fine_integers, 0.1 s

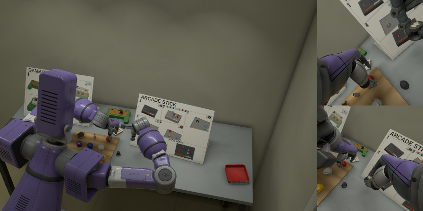R 474 -175 143, -7 20 -98, 93 36 1, 1, tips 16 34 124, 16 55 125, 7 45 63, -10 43 56. L 491 -37 74, -1 7 -100, -100 -3 1, 28, tips 15 -17 125, 15 -76 125, 6 -44 75, -10 -41 66. Base. Camera -601 -822 1400, 70 33 -64, 46 -89 4
47420,-17526,14283,-16755,-24427,-1911,103,1570,3399,12366,1619,5519,12504,661,4484,6275,-1031,4302,5614,49085,-3736,7439,-22273,21562,893,2840,1512,-1658,12457,1522,-7642,12529,622,-4352,7480,-981,-4056,6648,0,0,0

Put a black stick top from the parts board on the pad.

46959,-21120,13536,-16894,-24312,-1845,0,1715,4618,11966,1822,4283,12039,658,4480,6257,-1027,4236,5647,46632,-6737,7129,-21874,21862,834,2816,1495,-1662,12455,1507,-7691,12533,621,-4355,7509,-982,-4055,6658,-1,0,0
